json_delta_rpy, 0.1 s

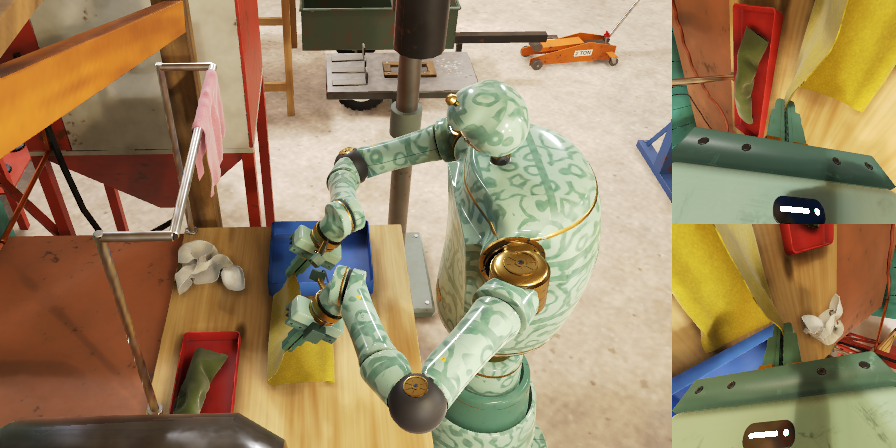R 497 1 133, 58 0 -82, 82 0 58, 2. L 494 208 133, 57 0 -82, -82 0 -57, 2. Base. Camera 403 1072 1235, 0 -75 -66, -100 1 0

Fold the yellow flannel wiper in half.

{"right": {"position": {"x": -1.6, "y": -0.5, "z": 12.1}, "rotation": {"roll": 0.1, "pitch": 1.0, "yaw": 0.2}, "grip": 0.00}, "left": {"position": {"x": -1.5, "y": 0.6, "z": 12.1}, "rotation": {"roll": 0.0, "pitch": 0.4, "yaw": 0.0}, "grip": 0.00}}
